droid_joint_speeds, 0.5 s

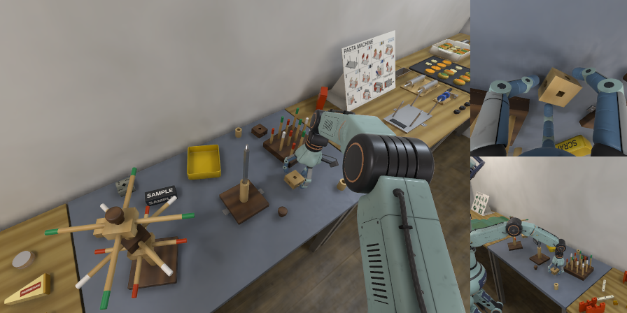R joints -4 58 57 7 62 -133, 612 77 25, -11 11 -99, -68 72 15, 69, tips 0 -26 146, 44 25 147, -44 25 146. Torso joints 273. Base. Head 11 48. Camera 50 225 721, 65 13 -75, 19 -98 0

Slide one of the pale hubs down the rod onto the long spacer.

[0.00, 0.01, 0.00, 0.00, 0.00, 0.00, 0.67, 0.000, 0.000, 0.000, -0.030, -0.018, 0.001, 0.030, -0.017, 0.003, 0.000, 0.000, 0.000, 0.000, 0.00, 0.00]
